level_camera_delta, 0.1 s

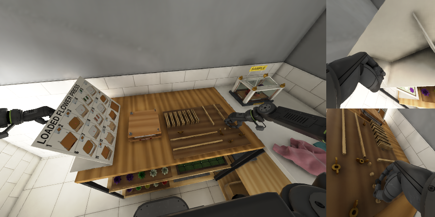R 405 549 386, 0 100 0, -82 0 57, 6, tips 15 24 91, 16 48 92, 6 37 56, -8 35 50, -18 34 45. L -510 427 333, 30 92 25, -71 39 -59, 0, tips 17 -37 68, 15 -40 104, 5 -37 63, -9 -34 56, -19 -33 51. Base. Head -10 46. Camera 1396, 0 72 70, 100 0 0

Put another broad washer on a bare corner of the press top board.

R476489506500503500497t500501499i500497499m500500500r500500500l500500500 L500500500500500500501t500500500i500500501m500500500r500500500l500500500 B500500500
